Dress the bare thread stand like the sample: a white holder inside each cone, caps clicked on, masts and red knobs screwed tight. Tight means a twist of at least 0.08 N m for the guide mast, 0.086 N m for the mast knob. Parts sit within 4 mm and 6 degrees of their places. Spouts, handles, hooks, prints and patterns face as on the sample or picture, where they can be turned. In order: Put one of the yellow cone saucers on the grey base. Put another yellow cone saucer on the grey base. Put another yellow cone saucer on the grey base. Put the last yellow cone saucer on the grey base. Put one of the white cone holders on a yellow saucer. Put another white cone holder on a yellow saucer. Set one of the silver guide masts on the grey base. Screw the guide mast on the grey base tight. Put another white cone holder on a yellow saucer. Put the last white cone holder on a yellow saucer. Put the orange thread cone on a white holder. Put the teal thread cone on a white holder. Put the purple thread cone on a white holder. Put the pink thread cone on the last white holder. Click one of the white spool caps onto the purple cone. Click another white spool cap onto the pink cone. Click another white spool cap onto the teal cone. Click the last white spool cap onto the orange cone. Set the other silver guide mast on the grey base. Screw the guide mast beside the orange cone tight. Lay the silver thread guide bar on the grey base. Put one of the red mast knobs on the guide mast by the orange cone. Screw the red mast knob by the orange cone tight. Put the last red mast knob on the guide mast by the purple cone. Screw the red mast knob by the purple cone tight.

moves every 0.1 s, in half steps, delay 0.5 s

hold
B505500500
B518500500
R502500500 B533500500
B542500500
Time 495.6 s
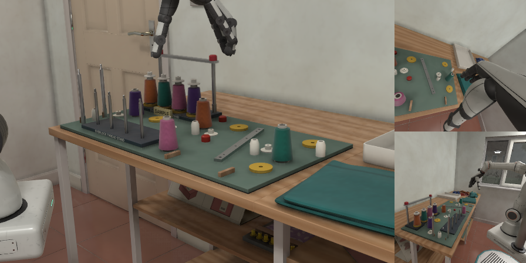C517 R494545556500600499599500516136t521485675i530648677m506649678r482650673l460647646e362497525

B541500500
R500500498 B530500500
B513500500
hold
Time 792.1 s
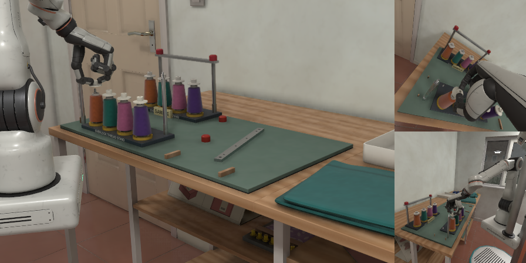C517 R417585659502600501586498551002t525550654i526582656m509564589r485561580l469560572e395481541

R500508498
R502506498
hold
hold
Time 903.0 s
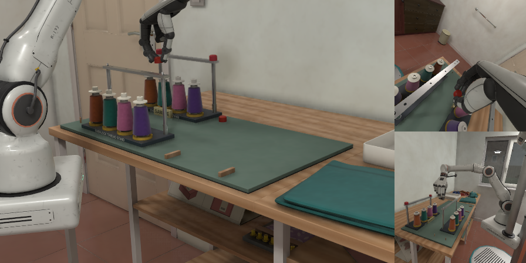C517 R465564666501600499415501553017t521548676i533587678m509586677r486560580l469560572e430499572

R403480511500466502500
R413486508500470502500
R441502504500480500500
R470516501500490502500
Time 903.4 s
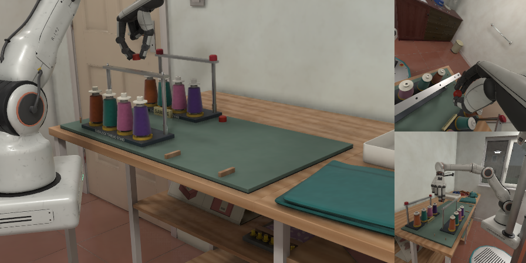C517 R447562673501600500404501529017t521548676i534586678m509586677r486561579l469560572e426502580

R492516499498496502500
R498508498
hold
hold
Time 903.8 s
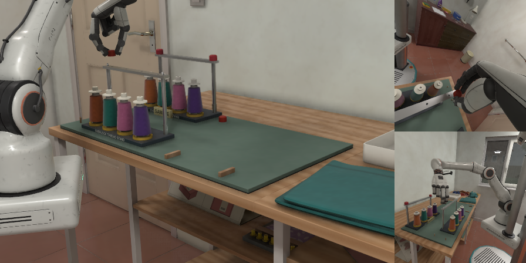C517 R427559676501600500400501505017t521548676i534586678m509586677r486561579l469560572e419503584

hold
R500508498500500502500
R498516500498500502500
R498516500
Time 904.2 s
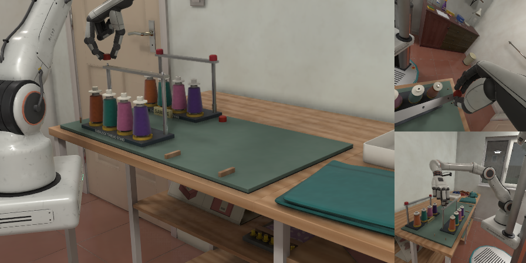C517 R425562676501600499400501502017t521548676i534586678m509586677r486561579l469560572e418503586

R498510498
R500508496
R500510498
R500510498
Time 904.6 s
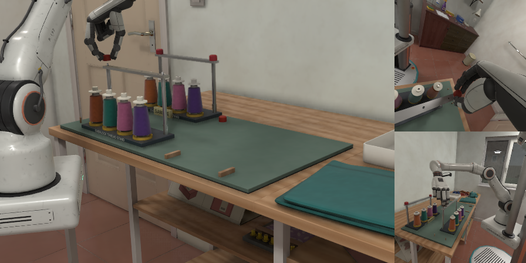C517 R425564676500600499400500502017t521548676i534586678m509586677r486561579l469560572e418503586

hold
hold
R500506498
R500502498500502500500
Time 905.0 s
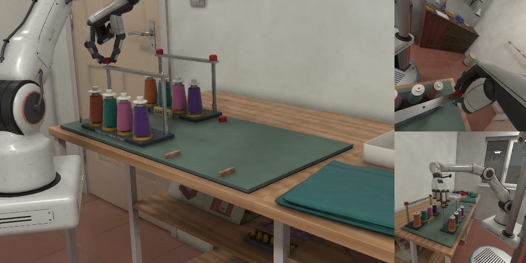C517 R425565676500600498400500502017t521548676i534586677m509586677r486561579l469560572e418504587

R500502500500516500500
R500502500500530500500
R498502498500536500500
R496502496502536500500
